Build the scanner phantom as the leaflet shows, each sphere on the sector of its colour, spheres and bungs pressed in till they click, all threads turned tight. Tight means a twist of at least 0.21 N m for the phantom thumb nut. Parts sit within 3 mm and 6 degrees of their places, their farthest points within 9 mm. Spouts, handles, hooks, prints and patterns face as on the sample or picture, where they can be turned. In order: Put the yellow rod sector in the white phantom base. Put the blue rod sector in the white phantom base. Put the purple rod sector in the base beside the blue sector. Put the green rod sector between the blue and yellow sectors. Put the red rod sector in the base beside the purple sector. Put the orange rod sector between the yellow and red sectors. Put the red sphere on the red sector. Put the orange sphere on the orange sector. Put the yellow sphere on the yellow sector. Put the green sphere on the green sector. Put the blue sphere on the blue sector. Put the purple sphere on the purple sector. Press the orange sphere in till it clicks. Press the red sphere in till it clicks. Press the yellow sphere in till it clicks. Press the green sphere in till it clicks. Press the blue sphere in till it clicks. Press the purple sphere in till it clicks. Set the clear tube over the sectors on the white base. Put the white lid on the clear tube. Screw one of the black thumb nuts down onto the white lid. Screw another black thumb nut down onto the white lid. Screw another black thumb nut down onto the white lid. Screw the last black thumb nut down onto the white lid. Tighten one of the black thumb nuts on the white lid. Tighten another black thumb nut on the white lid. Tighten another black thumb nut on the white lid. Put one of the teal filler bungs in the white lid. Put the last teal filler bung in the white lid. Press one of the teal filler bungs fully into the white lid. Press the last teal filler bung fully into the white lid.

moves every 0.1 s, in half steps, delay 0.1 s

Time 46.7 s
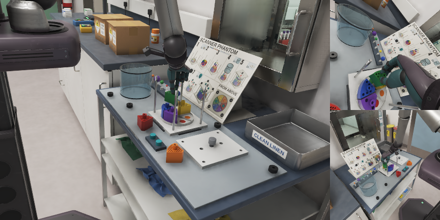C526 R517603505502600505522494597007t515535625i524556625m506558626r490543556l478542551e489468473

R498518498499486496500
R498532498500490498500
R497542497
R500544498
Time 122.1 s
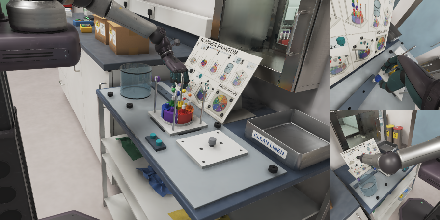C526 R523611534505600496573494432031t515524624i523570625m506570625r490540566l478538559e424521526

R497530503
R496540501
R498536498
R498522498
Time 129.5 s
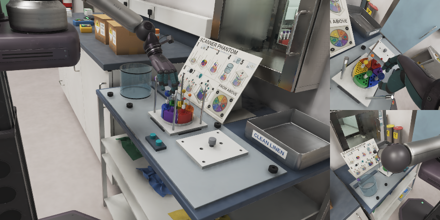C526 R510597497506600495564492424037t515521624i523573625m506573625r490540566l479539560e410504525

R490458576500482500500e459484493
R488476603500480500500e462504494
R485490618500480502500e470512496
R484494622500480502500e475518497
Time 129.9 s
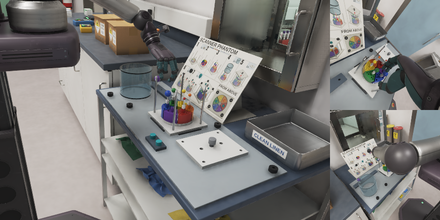C526 R508592514506600495572492431038t515521624i523573625m506573625r490540566l479539560e404503524

R484496620502480502500e481518498
R482496621502480500500e492514500
R484494620502482500500e498514500
R484494622500480500500e502518502
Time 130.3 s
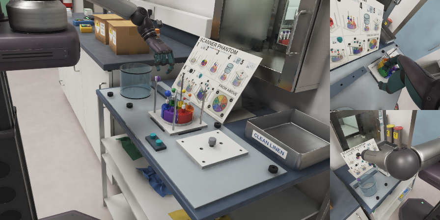C526 R505591537507600496580493441038t515521624i523573625m506573625r490540566l479539560e402506524

R484496622500480502500e511524504
R484496620500480502500e522518505
R484500620500480502500e526522505
R485508618502478500500e532528507
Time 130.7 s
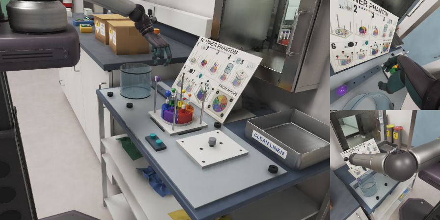C526 R502591559506600497587493451038t515521624i523573625m506573625r490540566l479539560e405509525

R486532610502476500500
R488558593502476502500
R490578566500478502500
R494584538500480502500
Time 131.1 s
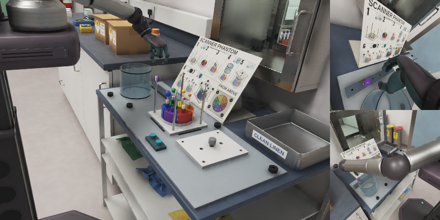C526 R500599577506600497593493464038t515521624i523573625m506573625r490540566l479539560e412518526

R495572515500484500500
R497554503502490500500
R498530498
hold
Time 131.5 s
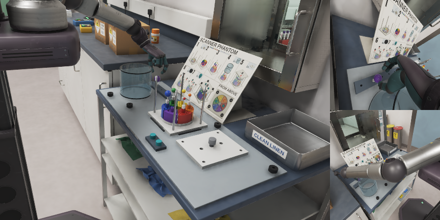C526 R499610579506600498595494471038t515521624i523573625m506573625r490540566l479539560e414525525

hold
hold
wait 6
R499512496
R499528494e505528497
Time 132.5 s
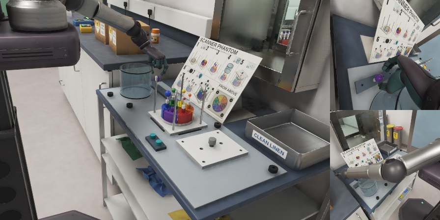C526 R499611579506600498595494471038t515521624i523573625m506573625r490540566l479539560e415525525

R499536494
R497532497
R497520497
hold
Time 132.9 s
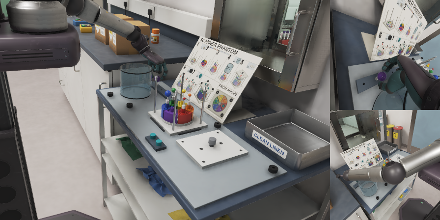C526 R499618579506600498595494471038t515521624i523573625m506573625r490540566l479539560e416530524

hold
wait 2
Rt500504500i500496500m500495500
hold
Rt500504500i500496500m500495500
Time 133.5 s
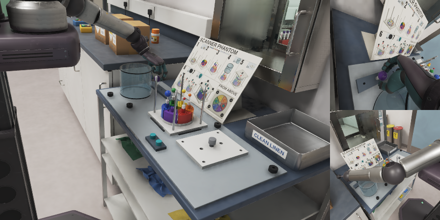C526 R499618579506600498595494471031t515523624i523570625m506569625r490540566l479539560e416530524

Rt500503500i500496500m500495500
Rt500503500i500496500m500495500
Rt500498500i500496500m500500499
Rt500504499i500499500m500498499
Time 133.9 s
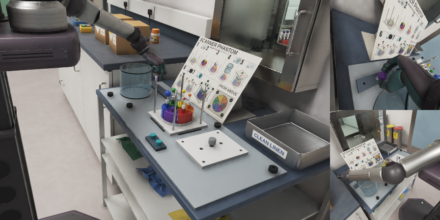C526 R499618579506600498595494471028t515524624i524566625m506566625r490540566l479539560e416530524

Rt501511498i500498499m500496498r500501498l500500498
Rt502516497i499496499m500493498r500500497
Rt501511498m500494499l501500497
R500486498t501511498i499494499m500493498r500500497
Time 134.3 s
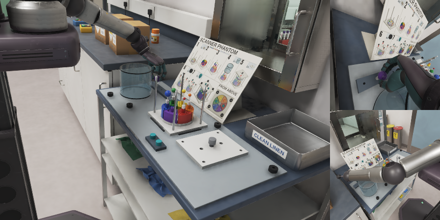C526 R499618579506600498595494471025t515526624i523567625m506566625r491540563l479539557e416530524

R500464498500502500500r500500497l501500498
R499434496500510500500t501512497r500500497l500500498
R501406494500522500500r500500497l500500498
R504400470500532500500l500500498
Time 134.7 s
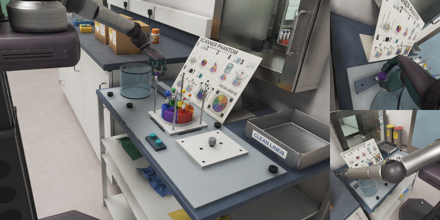C526 R499608579506600498594494466025t515526624i524567625m507565625r491540560l479540555e414524525

R512412434500542500500t501513496i499494498m499493497r499501497l500501498
R515432400500546500500t501515496i499493498m499492497l500501498e478458501
R518450379500548500500t501516496i499492498m499491497
R520460370500546500500r500501499l500501499
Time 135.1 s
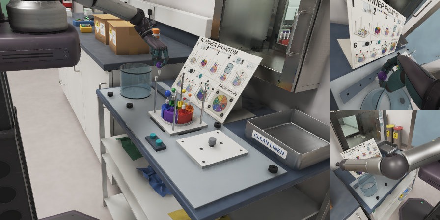C526 R502595564505600497581494442025t515526624i523566625m506565625r490540557l479541552e411515526

R522464368500546500500m500492497l500501499
R522466368500546500500r500502499
R522466368500546500500e508472500
R522464368500546500500e510478500
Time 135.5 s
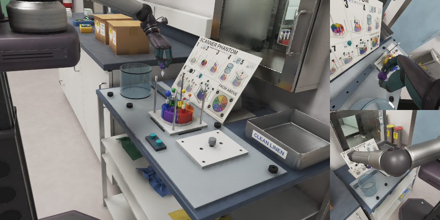C526 R506589541504600496561495421025t515526624i523566625m506565625r490542556l478542551e410508525

R521464366498546500500e518478500
R520466369500546500500
R522464368500544500500
R522466368500546500500
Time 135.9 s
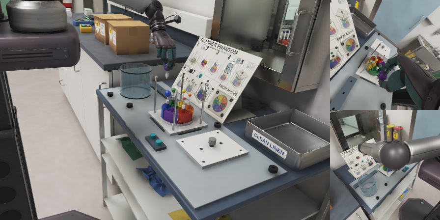C526 R511583517503600496537495407025t515526624i523566625m506565625r490542556l478542551e415503526

R521470366498546500500e549484499
R521490372498552500500e564504500
R519522383498556500500
R516554406500556500500
